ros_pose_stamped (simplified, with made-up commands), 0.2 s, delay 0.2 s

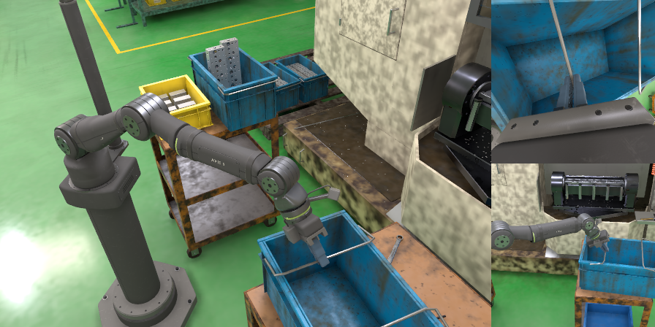R 387 816 973, 26 45 -85, 75 46 48, 5. Camera 979 810 1709, -77 -20 -61, -19 98 -7
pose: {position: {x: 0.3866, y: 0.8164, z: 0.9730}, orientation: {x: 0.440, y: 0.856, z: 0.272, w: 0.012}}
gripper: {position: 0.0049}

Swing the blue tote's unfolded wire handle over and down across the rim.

pose: {position: {x: 0.3869, y: 0.8165, z: 0.9648}, orientation: {x: 0.442, y: 0.856, z: 0.267, w: 0.013}}
gripper: {position: 0.0239}
